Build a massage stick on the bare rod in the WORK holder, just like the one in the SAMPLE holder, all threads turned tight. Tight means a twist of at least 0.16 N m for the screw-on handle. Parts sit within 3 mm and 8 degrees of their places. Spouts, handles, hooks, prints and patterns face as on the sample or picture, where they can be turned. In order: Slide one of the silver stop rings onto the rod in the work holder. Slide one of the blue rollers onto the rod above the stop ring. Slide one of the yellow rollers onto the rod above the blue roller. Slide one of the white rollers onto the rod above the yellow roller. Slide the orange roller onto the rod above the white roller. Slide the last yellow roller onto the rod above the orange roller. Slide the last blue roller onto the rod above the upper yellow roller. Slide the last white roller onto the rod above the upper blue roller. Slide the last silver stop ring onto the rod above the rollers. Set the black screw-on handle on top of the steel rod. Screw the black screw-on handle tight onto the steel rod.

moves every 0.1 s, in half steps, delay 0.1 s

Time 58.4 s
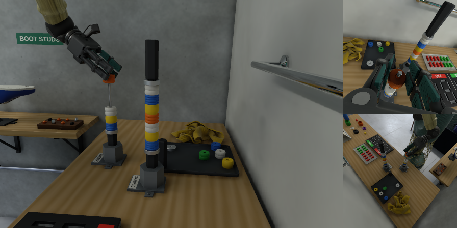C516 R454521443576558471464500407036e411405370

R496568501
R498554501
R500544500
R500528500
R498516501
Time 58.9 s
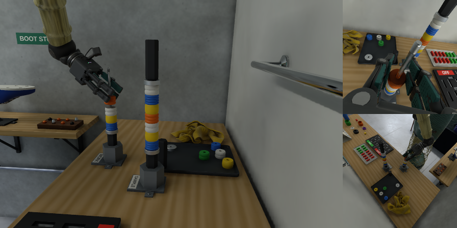C516 R454538443576558471464500407036e419412382

hold
R500502500502500499518
R500498500
hold
hold
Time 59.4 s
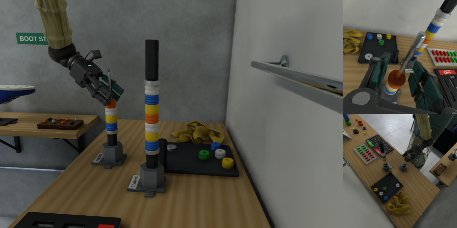C516 R454539443576558471464501407054e421413383

hold
hold
R504490499
R510476494
R523456487
R534440482500502500500
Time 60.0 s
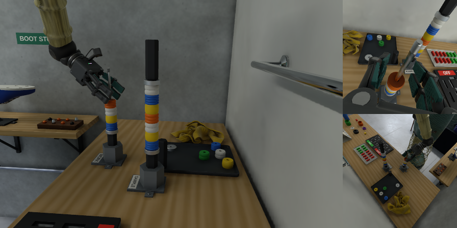C516 R455536442576558471464501407054e420412380

R548426481500506500500
R559422481500508500500
R576434485500510500500
R589452491500514500500
R600480497497516499500
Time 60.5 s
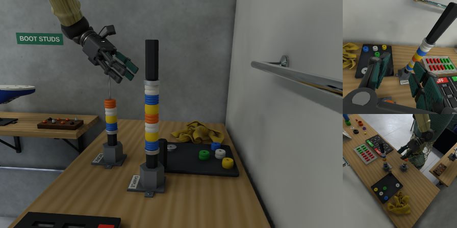C516 R469518437574559467459501409054e414408365

R603502500497516499500
R602520503499518496500
R600534502498518494500
R593548502498518494500
R589556503498518494500
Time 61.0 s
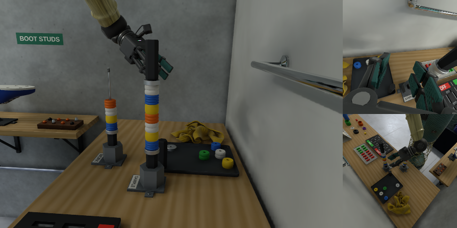C516 R497519436568558455445500417054e422415372

R585562503498518494500
R583568504498516494500
R581572503499516496500
R577574504499516498500
R575576505499516498500
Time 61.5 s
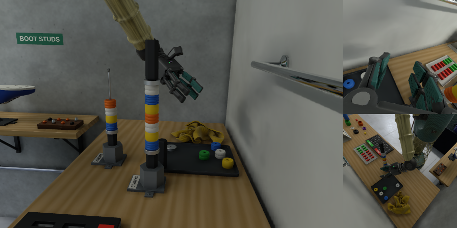C516 R520536436561554442431500428054e435431388

R573578506499514498500
R571580506500514500500
R571580504500514500500
R568582503499514498500
R563586503501514497500
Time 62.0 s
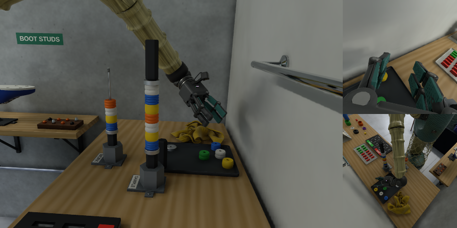C516 R540556437551554433421500439054e447454402

R551582497502512499500
R536574492502510499500
R521554494
R507536497499502498500
R500516500
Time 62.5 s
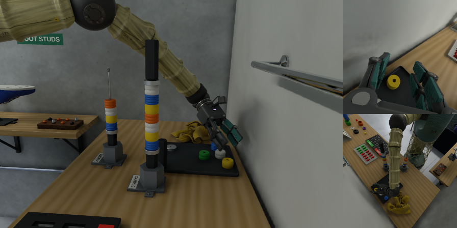C516 R553575436543554428414500448054e452477411

hold
hold
hold
R500510496
R502520493501498502500
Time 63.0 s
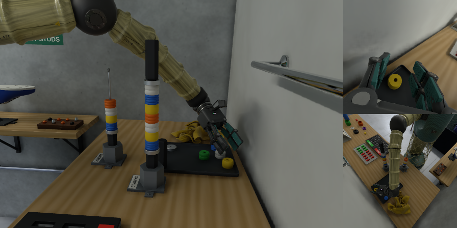C516 R553578435544554428414501448054e453479412

R503528490
R502530493
R500528496
R500522500
R500514500
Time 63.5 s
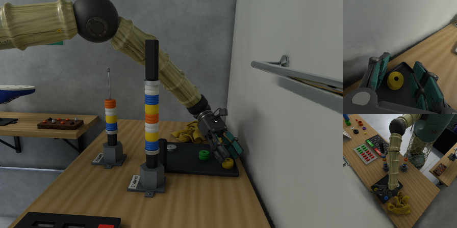C516 R554585433544555428415500448054e454484411

R498508501
R498502501
R498500501500500500472
hold
hold
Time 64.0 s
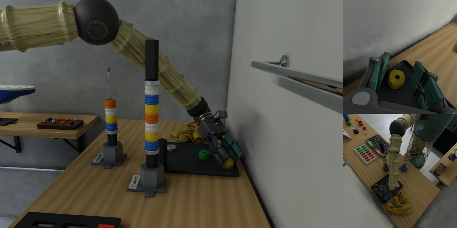C516 R554587434544555429415500448048e454485412

hold
R500496500
R498486501
R495470504500498500500
R485446506502494499500
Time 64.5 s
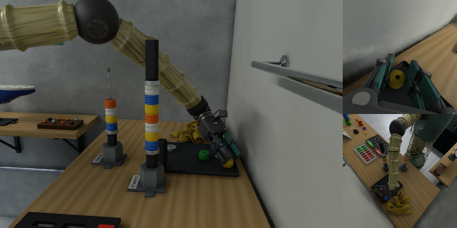C516 R554585434544555429415500448036e454485411

R473424508502490499500
R456410509500488500500
R443406507498486501500
R433410505498488501500
R427412505500488500500
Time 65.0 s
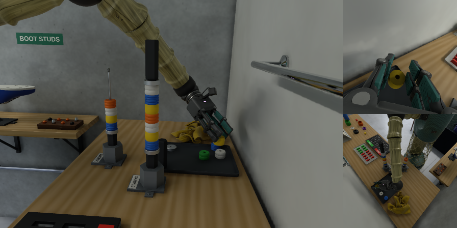C516 R544564436552555434422500438036e450463404

R425416506501488502500
R422416505499488503500
R420420504498488501500e457414463
R420422505500486500500e453418463
R419422506500484500500
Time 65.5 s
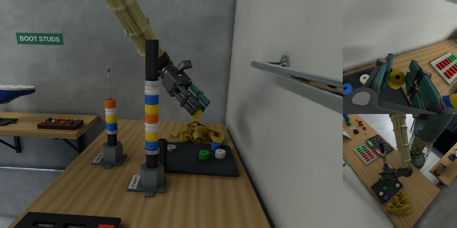C516 R523543437560555442430501428036e440438392

R417424503498484501500
R417424503498484501500
R416426505499484503500
R414426506501484502500
R413428504500484500500
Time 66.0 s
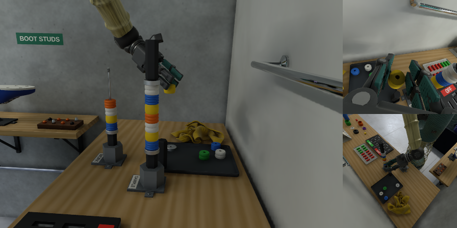C516 R501522438569555452443500418036e426419379

R412432505498484501500
R410434505498484501500
R407438504500484500500
R405446503500484500500
R407466504498486501500
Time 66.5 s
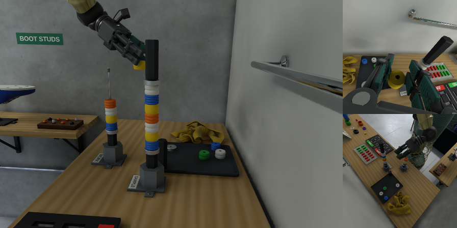C516 R476505440576554464457501410036e411405366

R416484505499488503500
R439500504501492502500
R462508502500496500500
R484508502
hold
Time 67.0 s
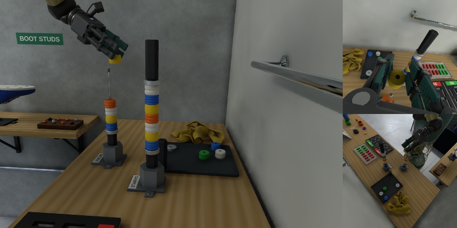C516 R460503440579554471465500406036e402400361

hold
hold
R489500504
R478500511
R473504513
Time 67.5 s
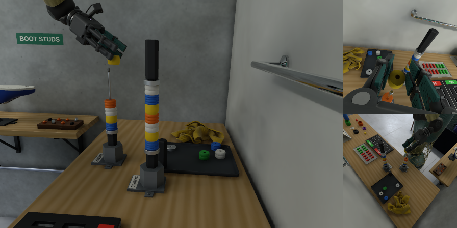C516 R458503441578555470464500407036e402399362

R474510510
R485516506
R496520501
R500524500
R498530501
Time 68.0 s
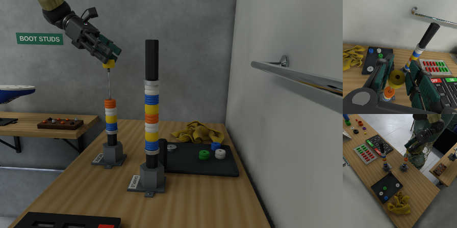C516 R454507443578554470464500407036e402399367

R498550501
R500570500
R500578500
R500572500
R498560501
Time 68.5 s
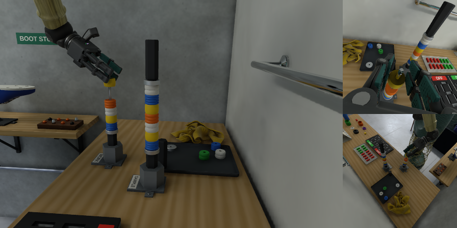C516 R454523443579554470464500407036e409403376

R498548501
R498530501
R498518501501500502500
R498506501
R500502500500500500518
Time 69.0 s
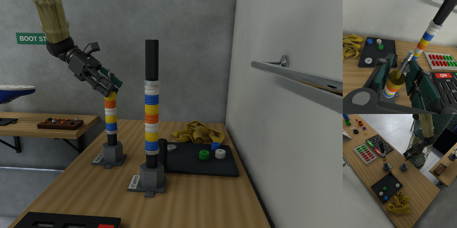C516 R454532443578555470464500407036e415408383

hold
hold
hold
hold
hold
R506488498
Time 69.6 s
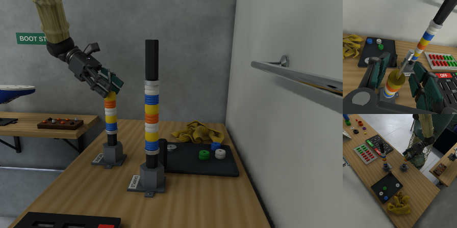C516 R454533443578555470464500407054e415409383

R516474496
R531454490
R545440489
R565434490501498502500
R583440497
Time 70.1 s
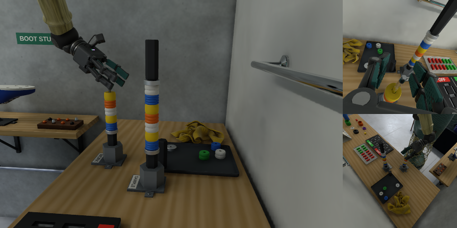C516 R460524441578555470464500407054e412406374

R597462507
R604488519
R602514531499498498500
R598534537
R592548541499498496500
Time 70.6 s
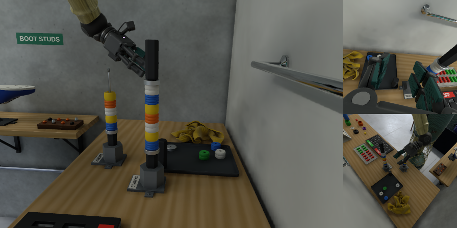C516 R486516444578556471465500406054e416410369

R588556543
R583564542
R578568540501500497500
R576572539
R576576539
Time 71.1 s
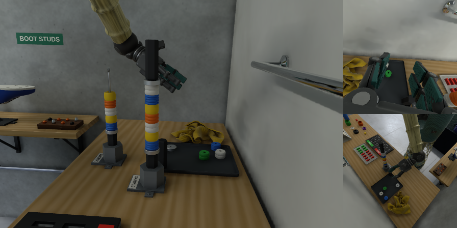C516 R510531454578554470465500406054e430423385

R574578540
R573578538
R570580537
R570582535
R569584533
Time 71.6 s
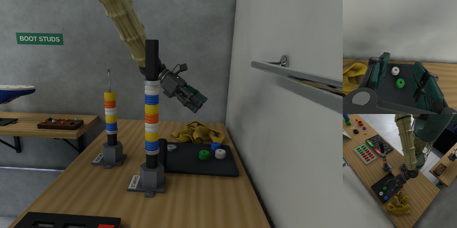C516 R530551463579554470465500406054e441442400

R566586530
R554584524503496501500
R543578515
R526558505
R510538503
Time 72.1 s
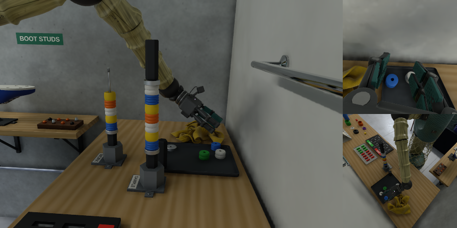C516 R547572469578555471466500406054e448464411

R501518502
R498506501500500500500
R498500501
hold
hold
R502508499
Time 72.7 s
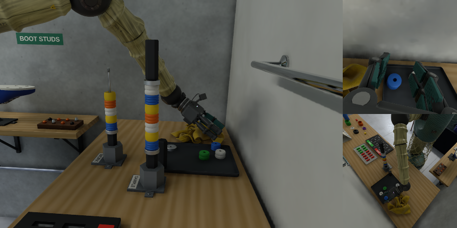C516 R549578470579555472466500406054e449468412

R506520498
R508530499
R506532500499500498500
R504526499
R500520500
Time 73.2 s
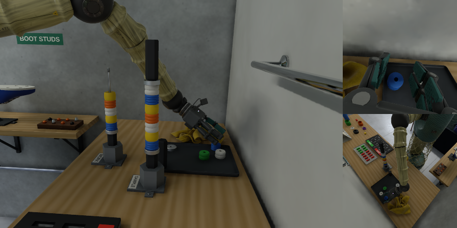C516 R550583469579555471466500406054e450472414

R500514500
R501510502
hold
R498500501
R498498501500500500472
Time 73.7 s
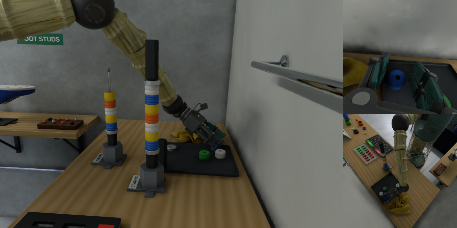C516 R551587469579554471466500406054e451475415

hold
hold
hold
R498496501
R496486500
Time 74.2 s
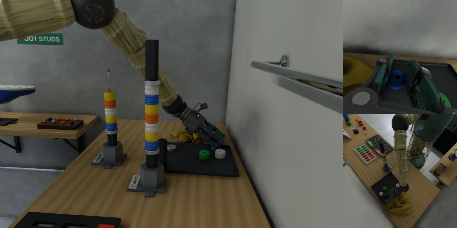C516 R551587469579554471466500406036e451475415

R494472500e495476498
R482448498e490454491
R468428495
R454414486
R442410478
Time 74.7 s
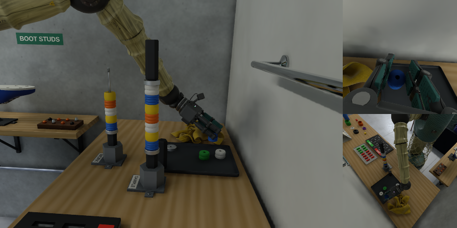C516 R546575469579554472466500406036e449466412

R435412476
R430414476
R428416477
R428418475
R425418474e460424458
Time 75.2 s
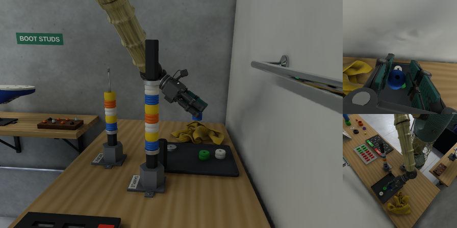C516 R528552463579554472467500406036e442443399

R425418474
R423420474498504501500
R423422474
R421424475
R421422473
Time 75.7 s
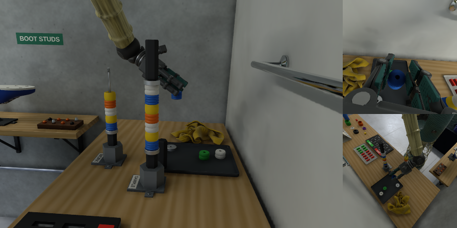C516 R507531456579554471466500406036e431425387

R419424474
R419426474
R417430475
R414432474
R409438471
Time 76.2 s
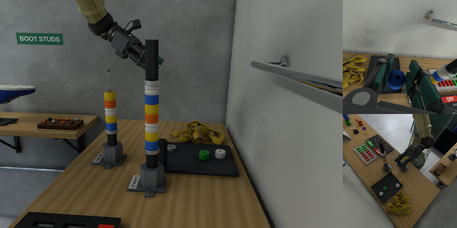C516 R486512449579554471466500406036e417410373

R407446472
R412464472
R421484473
R443500480
R466508490
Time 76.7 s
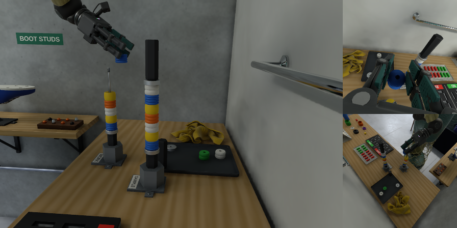C516 R463502442579554471466500406036e404400362

R483506496
R496504500500502500500
R498500501
hold
hold
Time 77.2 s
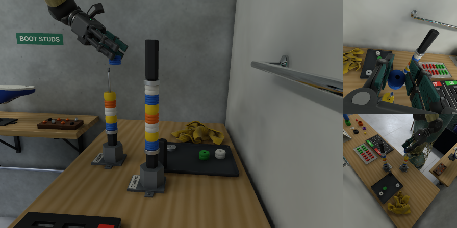C516 R460503441579554470464500407036e403399363

R491498504
R481500507
R472502511
R472506511
R481512507
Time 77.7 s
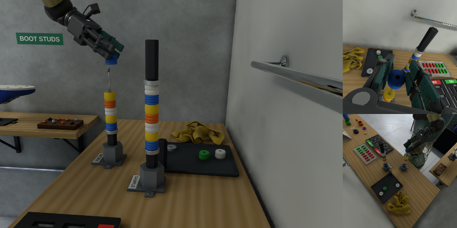C516 R456503443579554470464500407036e402399364

R492516501
R498518501
R500522500
R500534500
R500548500
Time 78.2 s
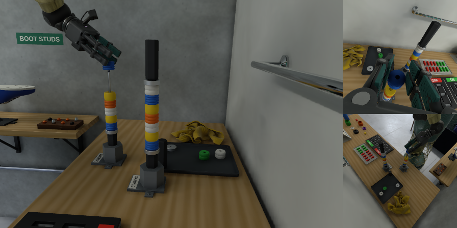C516 R454508443579554470464500407036e403399368

R501556502
R498560501
R498552501
R497540499
R500526500
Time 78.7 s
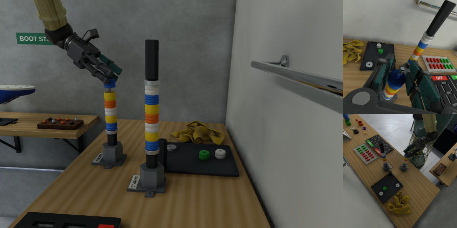C516 R454523443579554470464500407036e410404377

R500516500
hold
R498500501500500500518
hold
hold
